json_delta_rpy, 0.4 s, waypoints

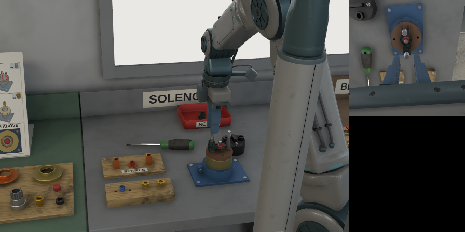R 483 146 156, 0 0 -100, -99 -15 0, 24. Base. Camera -546 326 730, 88 -7 -47, -6 -100 3

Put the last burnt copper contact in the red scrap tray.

{"arm": {"position": {"x": 0.9, "y": -0.4, "z": -54.7}}}
